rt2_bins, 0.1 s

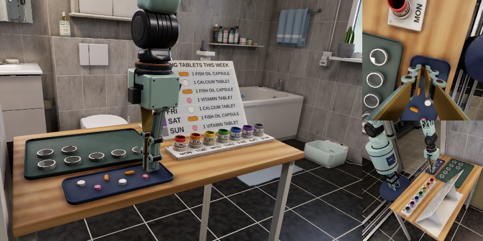R 642 79 28, 0 0 -100, -100 -7 0, 9. Camera 52 356 356, 81 -50 -30, -51 -86 6

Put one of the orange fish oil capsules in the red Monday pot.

0 130 125 137 128 128 127 245
